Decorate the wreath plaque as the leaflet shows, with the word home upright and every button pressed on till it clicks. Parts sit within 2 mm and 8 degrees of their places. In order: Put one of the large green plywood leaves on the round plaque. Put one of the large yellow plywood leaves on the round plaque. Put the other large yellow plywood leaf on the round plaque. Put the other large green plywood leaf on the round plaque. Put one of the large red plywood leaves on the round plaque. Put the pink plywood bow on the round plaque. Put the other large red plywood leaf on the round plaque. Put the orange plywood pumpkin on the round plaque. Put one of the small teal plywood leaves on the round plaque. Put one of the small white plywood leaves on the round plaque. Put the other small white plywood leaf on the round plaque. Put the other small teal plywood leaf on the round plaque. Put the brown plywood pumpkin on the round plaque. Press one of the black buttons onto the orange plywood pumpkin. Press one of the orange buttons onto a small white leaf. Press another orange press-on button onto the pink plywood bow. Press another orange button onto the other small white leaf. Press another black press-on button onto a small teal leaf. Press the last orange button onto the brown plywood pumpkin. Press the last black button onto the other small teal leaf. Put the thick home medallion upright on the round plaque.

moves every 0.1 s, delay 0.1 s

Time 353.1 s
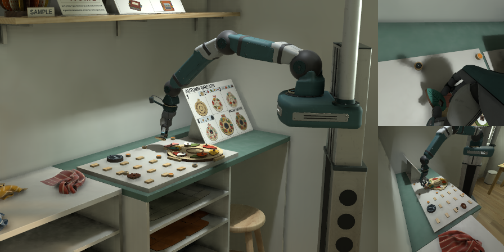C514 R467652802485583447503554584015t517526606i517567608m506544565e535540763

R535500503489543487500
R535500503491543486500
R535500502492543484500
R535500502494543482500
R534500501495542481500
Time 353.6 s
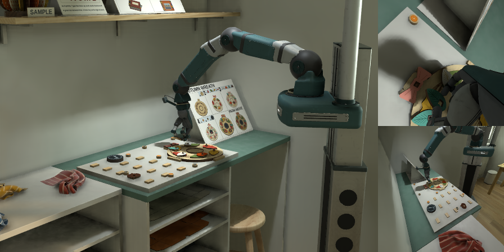C514 R485652805463581454570557543015t517526606i517567608m506544565e539538767

R533500501497541480500
R533500501498541478500
R532500501499540476500
R531499501501539474500
R530501501502537474500
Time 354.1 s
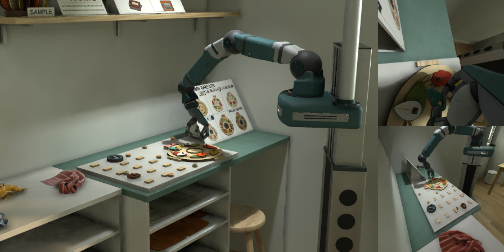C514 R503652808469593479594526476015t517526606i517567608m506544565e542541772

R524506501502529478500
R517512501501519484500
R508513500501510491500
R502510499
R500505499
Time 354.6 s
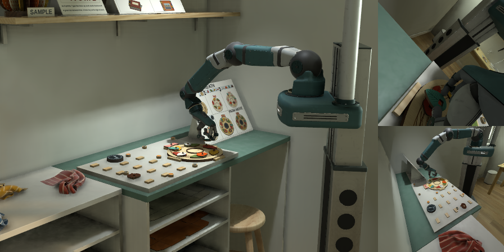C514 R516656809495599491577498436015t517526606i517567608m506544565e544553775

hold
hold
hold
R499503501
R499506501
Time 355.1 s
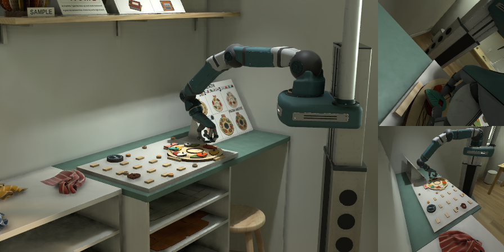C514 R515657809495599491577498436015t517526606i517567608m506544565e544555775

R500506501
R500504500
hold
R500502499
hold
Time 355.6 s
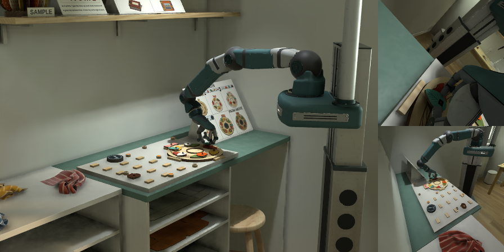C514 R515659809495599491577498436015t517526606i517567608m506544565e544557775

R500502499
R500502499
R500502500
hold
hold
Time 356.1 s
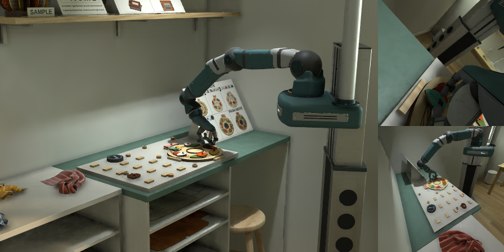C514 R515660809495599491577498436015t517526606i517567608m506544565e544558775

R500500500
hold
Rt500502499i501497499m500501499
Rt500501500i500499500m500501500
Rt500499500i500501500m500499500
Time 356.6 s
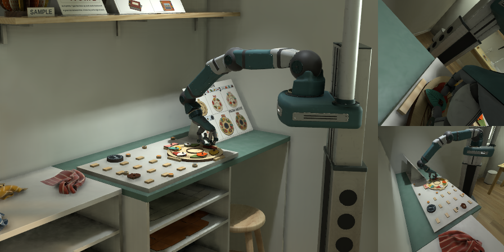C514 R515660809495599491577498436015t517526606i517567608m506544565e544558775

Rt499496500i499503500m500499501
Rt499494501i499506500
Rt499495500m500500504
Rm500500506
Rm500500506
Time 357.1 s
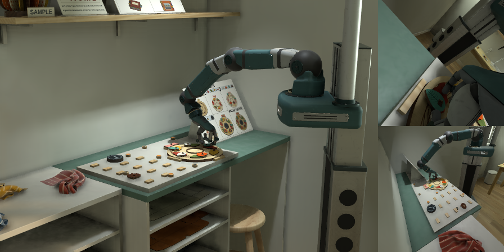C514 R515660809495599491577498436023t516520607i516573608m506543568e544558775

Rm500500505
hold
hold
R500494500
R500488500
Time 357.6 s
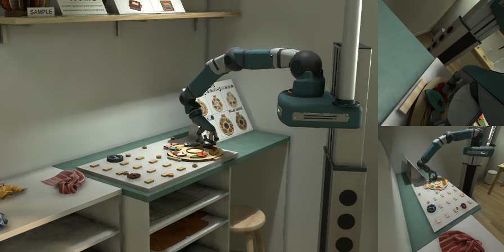C514 R515660809495599491577498436024t516519606i516573608m506543574e544558775

R500485500
R500486499
R500491500
R500496500
hold
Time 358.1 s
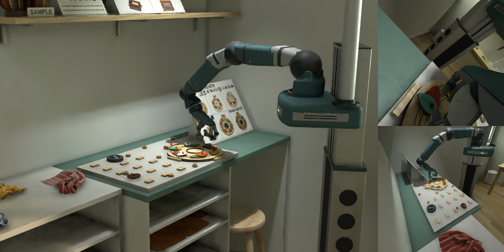C514 R515654809495600492577499436024t516519606i516573608m506543574e544552775

Rm500500501
hold
Rt500499504i499504506
Rt501491513i498513514
Rt503480516i499524515
Rt498473511i500525508
Rt498478504
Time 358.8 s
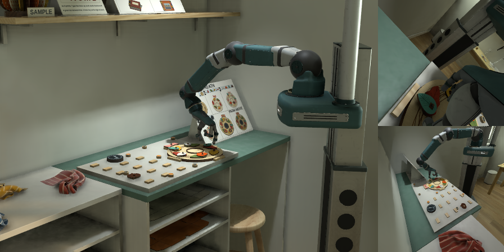C514 R515654809495600491577498436042t518510619i514589622m506543575e544552775

Ri501507499
hold
hold
R500492500
R499483498500499501500
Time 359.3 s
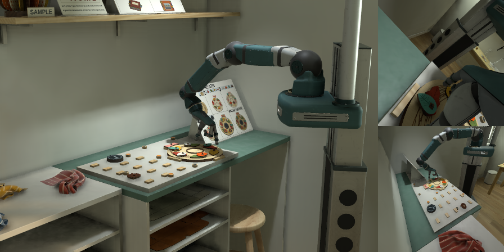C514 R515654809495599491577498436072t516488623i515606623m506543575e544552775

R492477487502492507500
R484476475503483514500
R477483466504476518500
R474493462504472520500
R473500461504469520500
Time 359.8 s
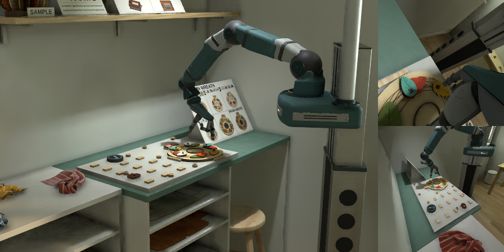C514 R507644798477597492589518459072t516488623i515606623m506543575e542531768

R474501462505468520500
R474500463506468519500
R473500463506468518500
R472501463507468518500
R472501464508468517500
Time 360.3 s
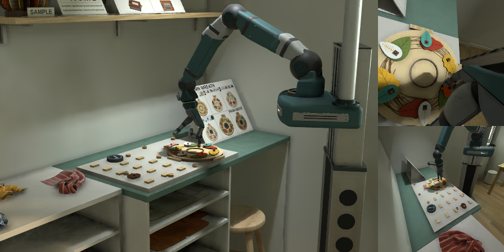C514 R492644777453585479585551515072t516488623i515606623m506543575e539515753

R471501464508467517500
R470501463509467516500
R470501463510468516500
R470501462511468516500
R469501462512468516500
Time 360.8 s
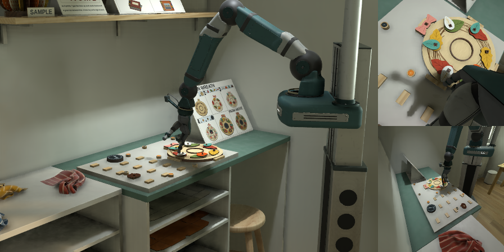C514 R478645758447576462548564560072t516488623i515606623m506543575e536510741

R468501461513469516500
R467500460514469516500
R468500459515470516500
R468500459515471516500
R468501459516472516500
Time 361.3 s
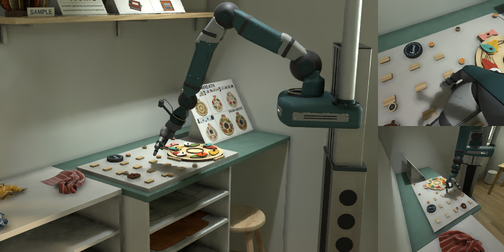C514 R463644737452572450488551585072t516488623i515606623m506543575e531513730

R467501459517473517500
R467501458518474517500
R469503459518476517500
R472506463516479516500
R482512475511487510500
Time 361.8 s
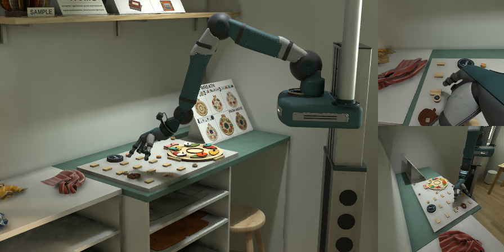C514 R446645714455574450434510574072t516488623i515606623m506543575e524522719

R491516489504495505500
R497512498
R499505500500500501500
hold
hold
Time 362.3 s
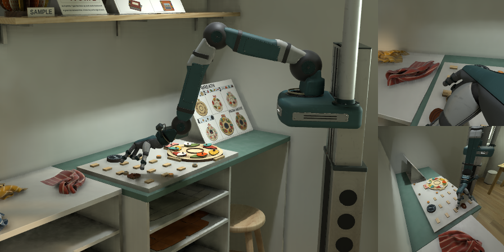C514 R442650710454574452428500569072t516488623i515606623m506543575e521531716

hold
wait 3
Rt500515501i500483502
Rt500516501i500482502
Rt500513501i500485501
Rt499511500i499488500
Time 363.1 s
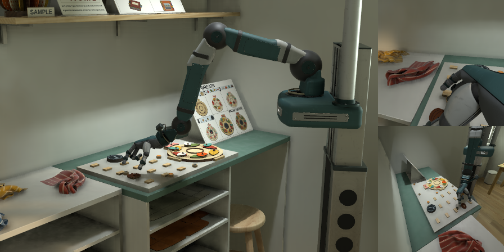C514 R442650710453574452428500569050t516502624i515590625m506543575e521531716

Rt500504500i500497500
Rt500511500i501491500m500500498
Rt500504500i500496500m500501500
Rt500503500
Rt500501500i500496500m500500501
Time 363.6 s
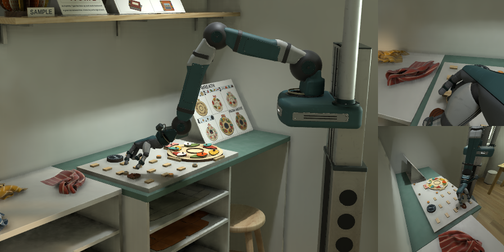C514 R442650710453574452428500569034t515513625i515579626m506544574e521531716

Rt500512498i501487498m500500498
Rt500501500i500501500m500499500
hold
Rm500500501
hold
